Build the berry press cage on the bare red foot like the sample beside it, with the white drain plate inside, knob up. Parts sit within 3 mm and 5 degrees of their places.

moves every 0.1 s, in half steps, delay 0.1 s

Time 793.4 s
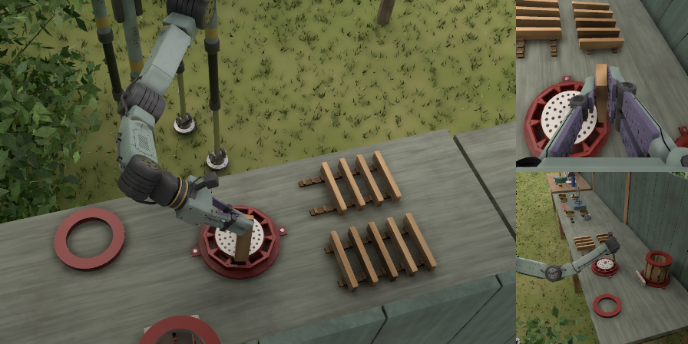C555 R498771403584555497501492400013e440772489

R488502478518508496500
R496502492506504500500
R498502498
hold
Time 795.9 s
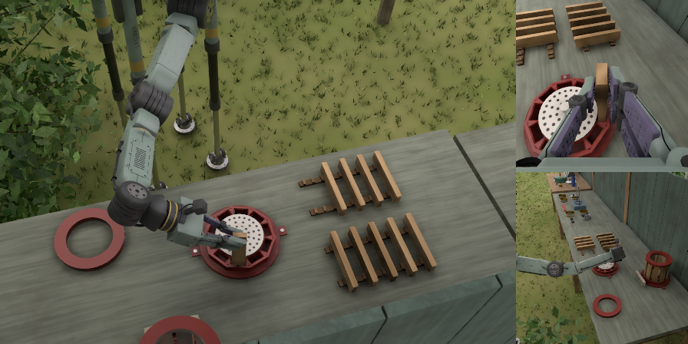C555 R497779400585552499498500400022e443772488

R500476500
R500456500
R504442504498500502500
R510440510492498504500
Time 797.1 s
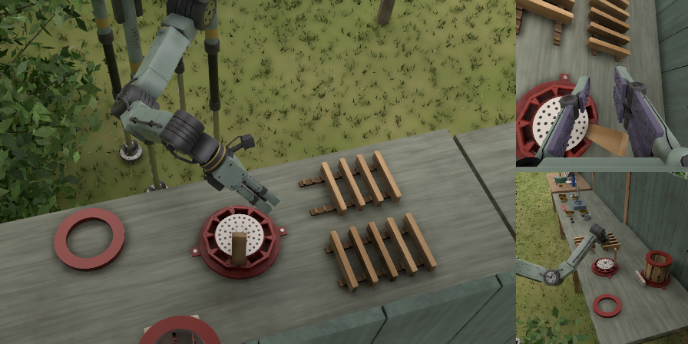C555 R515769421569570480531447421030e432781492

R577548591441454551500
R577548589447454553500e518480490
R577550589451452557500e530462484
R575552589455452558500e544448480
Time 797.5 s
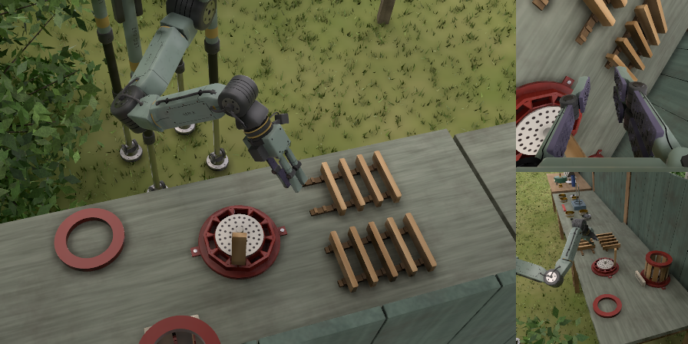C555 R533780442547581464575442468030e435778491

R575552589461450560500
R575550587465450562500
R565544577473458556500e586444481
R553538563478466546500e584448489
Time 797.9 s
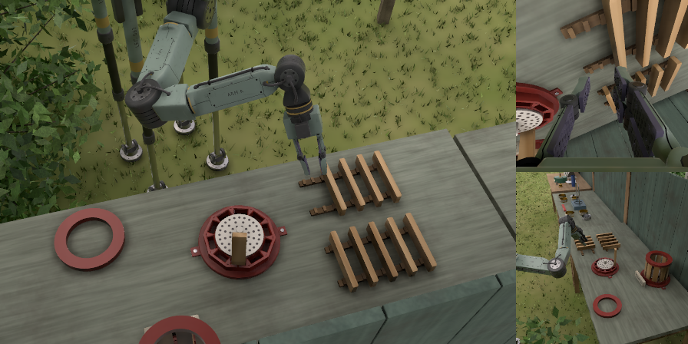C555 R547789458527585454596473507030e446769487

R536532544486476532500
R520526522494486518500
R508516508
hold
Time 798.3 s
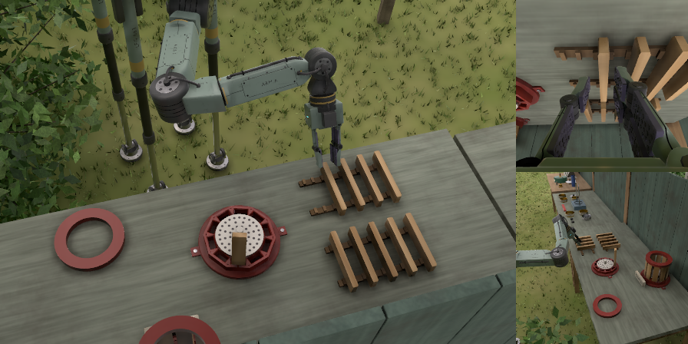C555 R555796468515584448596499527030e459762486

hold
hold
R498510500
R498524502
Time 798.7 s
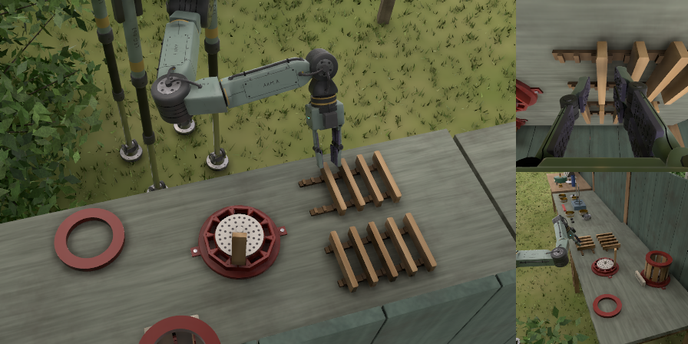C555 R556797468515584449596500528030e459763486

R500538502
R500540500
R500534500
R500524500500500500470
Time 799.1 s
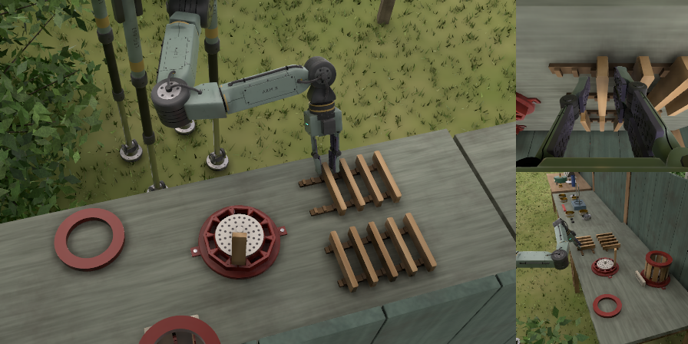C555 R555805469515585449596500527030e458767486

Re500496500
hold
R500498500
hold
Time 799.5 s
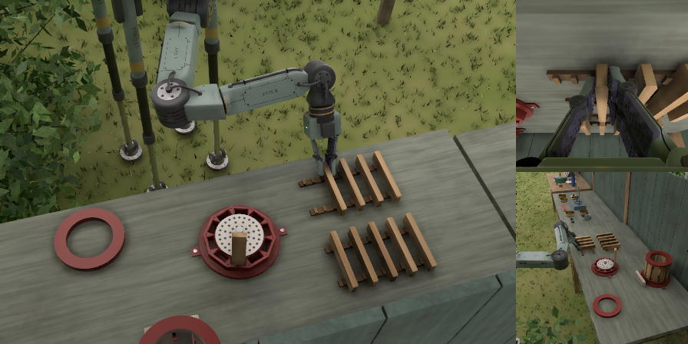C555 R555807469515585449596500527014e458767486

hold
R500482500
R496466500500502498500
R480454498502510490500
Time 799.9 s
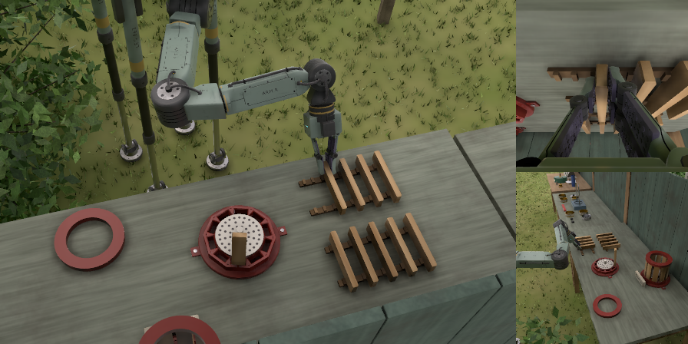C555 R555803469515585449596499527013e458766486

R458448494504520480500
R428442485508538464500e416512511
R406442477509550452500
R392440467513560442500
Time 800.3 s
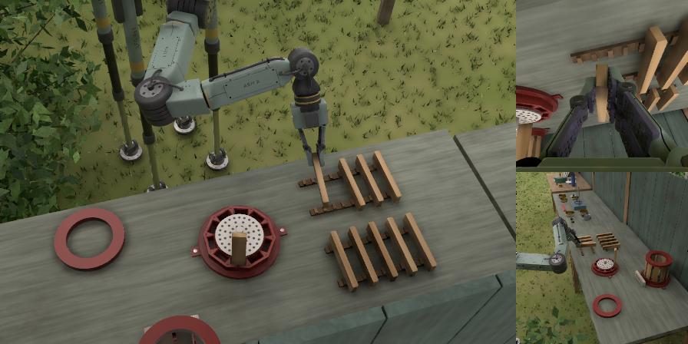C555 R544793467521583448598480507013e449767487

R390444461519564436500e390566541
R391446451523564434500e405570547
R397448445525562434500e421570549
R407454437527562434500e442568545
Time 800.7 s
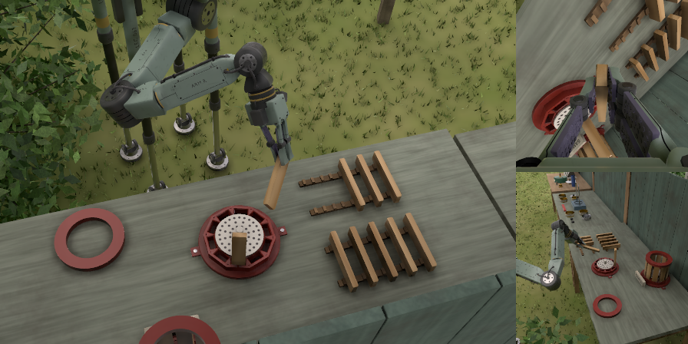C555 R519780457537577447566439457013e422783497

R413460429531560434500e464564538
R421466421533558434500e480560530
R425472413537556434500e490552524
R435480407539554434500e504542514
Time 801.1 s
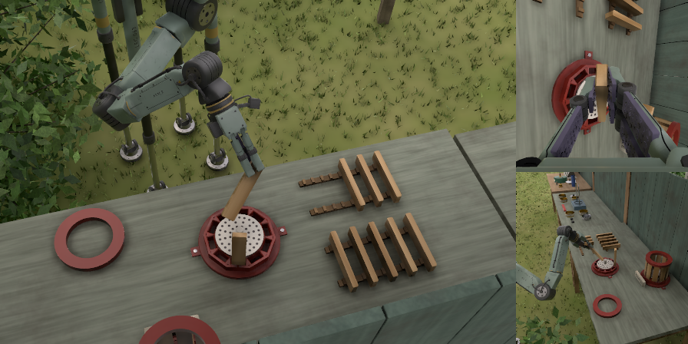C555 R504773443548570447516434427013e417793503

R441484401541552434500e512532506
R449490395543548436500e522522496
R457494390545546438500e528510488
R467502396543540444500e528500484
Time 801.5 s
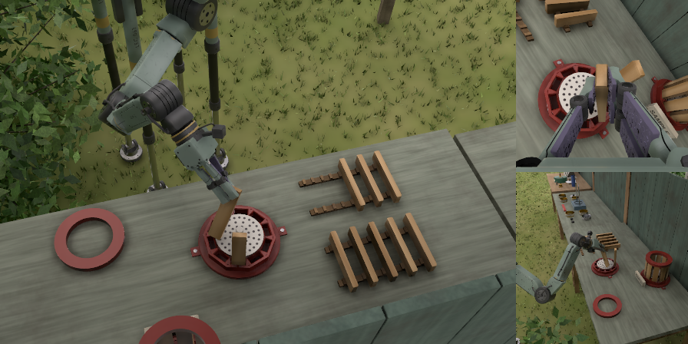C555 R491770419562559449456473415013e421800503

R477506416534530456500
R487506444520520472500
R496506474510510488500
R502504492504504496500
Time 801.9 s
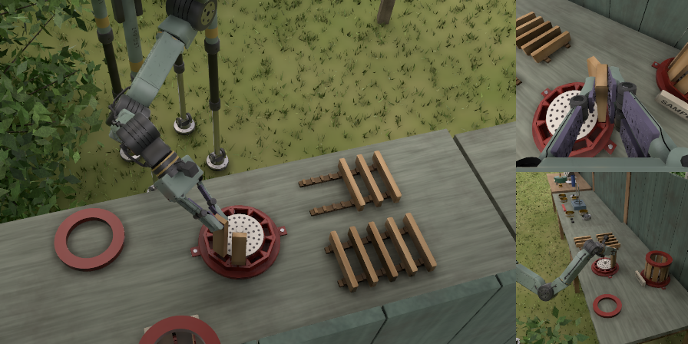C555 R487772406567554449440500420013e425799501

R502502498
hold
hold
R502504500
R502510500
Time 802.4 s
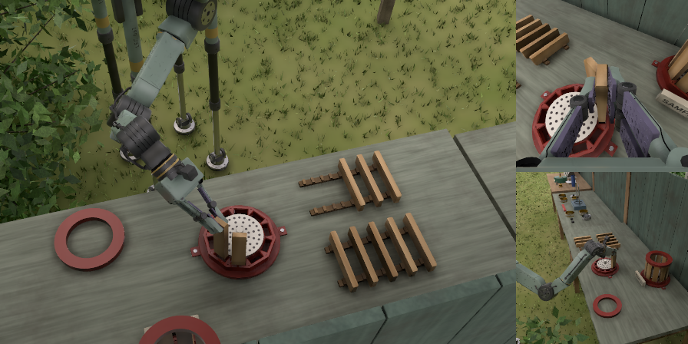C555 R487772406567553449439501421013e425800501

R502518500500498500500
R500522500
R500526500
R500526500
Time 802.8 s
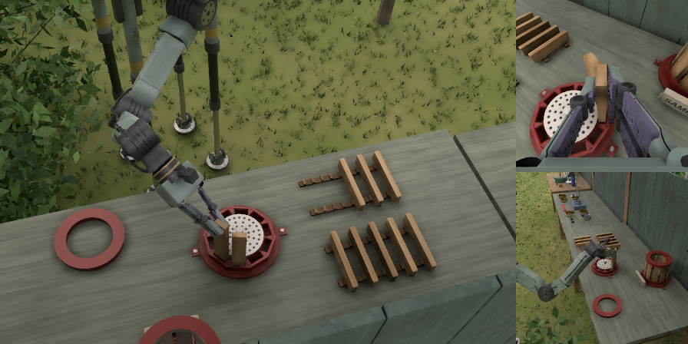C555 R487776406568553449440501420013e426803502

R500520500
R500512500
R500506500
hold
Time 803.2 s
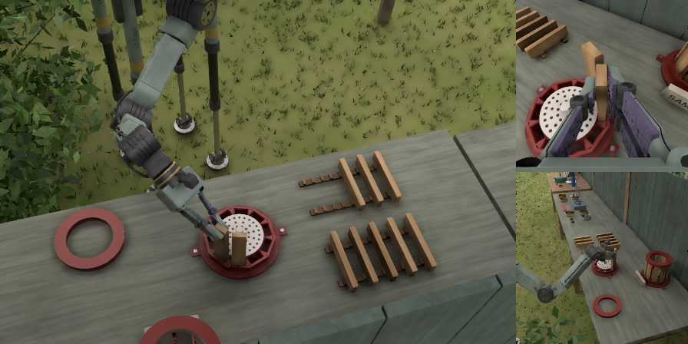C555 R488779406568553449440501420013e426805503

hold
R500502500500500500517
R500500500
R500498500
R500492500
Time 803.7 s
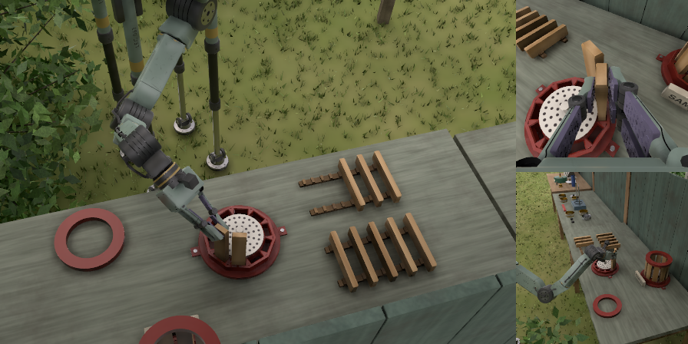C555 R487780406568553449440501420019e426805503

R500482500
R502468500
R502456500e494466488
R502450500498498504500
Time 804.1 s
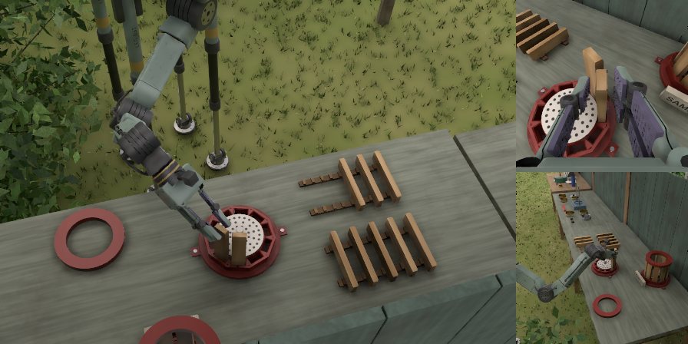C555 R488776406568553449440501420030e426803502

R510454502490494510500
R526466506482488520500
R548482507470478536500
R564496509459468548500
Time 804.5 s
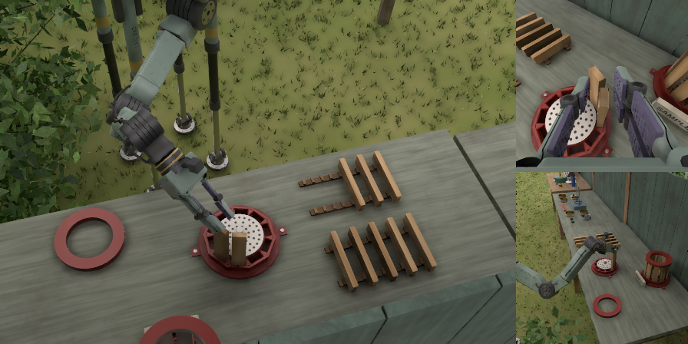C555 R490767406566555449444491418030e426795499

R576508513453460559500e514470484
R580518513453456563500e514466484
R584526515455452566500e520462482
R584534513457450566500e526464482
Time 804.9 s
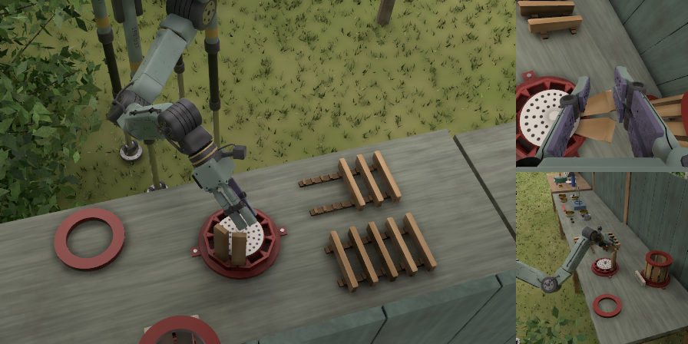C555 R507768409555564446486444418030e430786494

R584540515459446568500e534464480
R582544515463446566500e538462480
R582546515465444566500e542458480
R586548515467440568500e550456479
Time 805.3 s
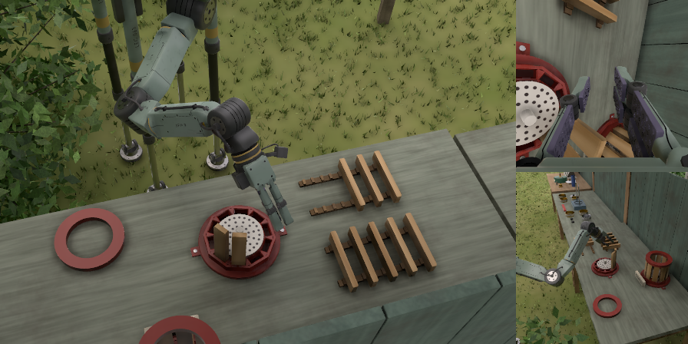C555 R525777412542572445546431444030e438778490

R582548515471440568500e562456479
R582546513475440566500e566458483
R584546515479438568500e578456485
R580544515481438566500e584458487
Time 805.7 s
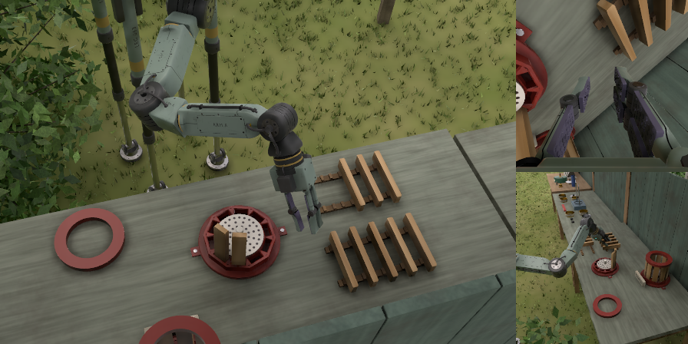C555 R542787415528579445590459487030e452769486

R570540513485446556500
R554534509490456544500
R534528506494472530500
R518520504498486516500
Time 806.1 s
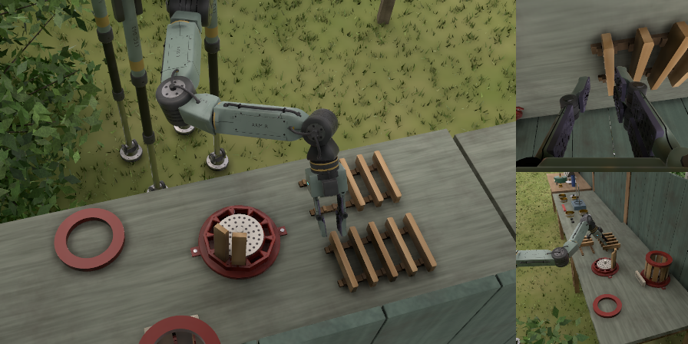C555 R555795417518582446597493521030e463765486

hold
R502504500500498500500
hold
R500500500
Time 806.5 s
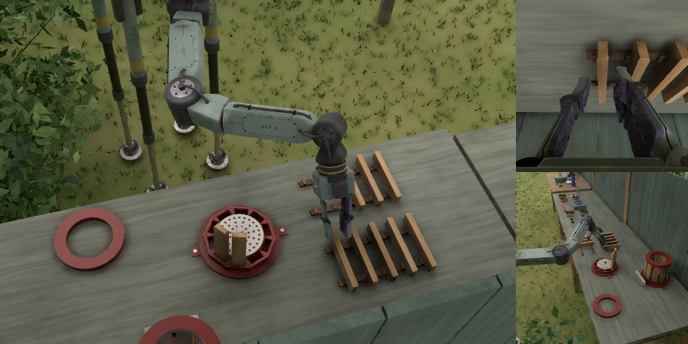C555 R557797417515583446596500528030e467765486

R500502500
R500512500
R500524502
R498536502e492512498
